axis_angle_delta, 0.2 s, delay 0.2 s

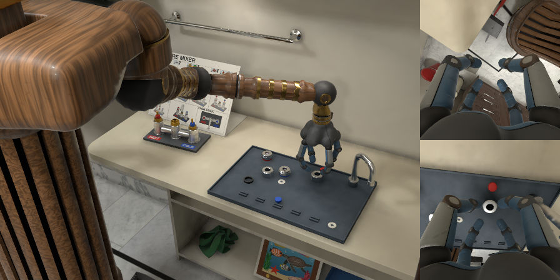R 664 -533 74, 0 0 -100, -75 -66 0, 55, tips 0 -38 179, 38 0 179, 0 37 179, -37 0 179. L 436 300 276, 0 0 -100, -26 -96 0, 60, tips 0 40 179, 39 0 179, 0 -40 179, -40 0 179. Base. Camera -692 -786 1067, 75 37 -54, 40 -91 -6

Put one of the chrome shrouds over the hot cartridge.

right position: 0.1 0.1 -0.5; rotation: -0.67 -0.74 -0.03 0.1; gripper: 5.6; thumb: 0.0 -0.1 0.0; index: 0.0 0.0 0.0; middle: 0.0 0.0 0.0; ring: 0.0 0.0 0.0
left position: 0.0 0.0 0.0; gripper: 6.0; index: 0.0 0.0 0.0; middle: 0.0 0.0 0.0; ring: 0.0 0.0 0.0
base: 0.0 0.0 0.0
